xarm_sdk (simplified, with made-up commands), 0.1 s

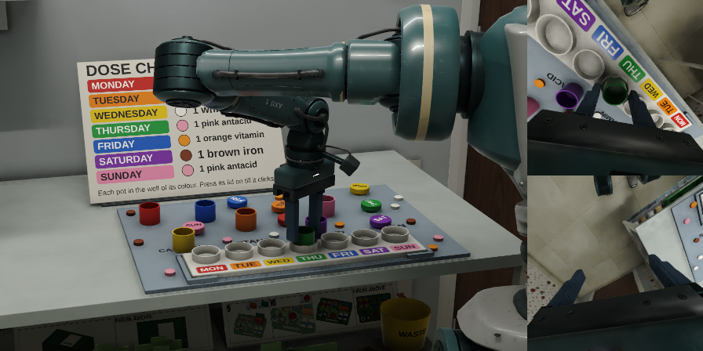R 396 -129 239, 0 0 -100, 0 100 0, 110. L 304 374 55, -1 0 -100, -79 61 0, 49. Base. Camera -1117 333 641, 94 7 -32, 8 -100 1
right.set_servo_cartesian([396.0, -129.2, 238.8, -180.0, 0.0, 180.0])
right.set_gripper_position(850)
left.set_servo_cartesian([303.5, 373.6, 54.9, 179.8, -0.3, -127.9])
left.set_gripper_position(375)
base.move(0.0, 0.0, 0.0)

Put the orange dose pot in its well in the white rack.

right.set_servo_cartesian([396.0, -129.3, 238.8, -180.0, 0.0, 180.0])
left.set_servo_cartesian([313.6, 383.7, 83.8, 179.9, -0.2, -127.9])
left.set_gripper_position(414)
base.move(-0.2, 0.0, 0.0)
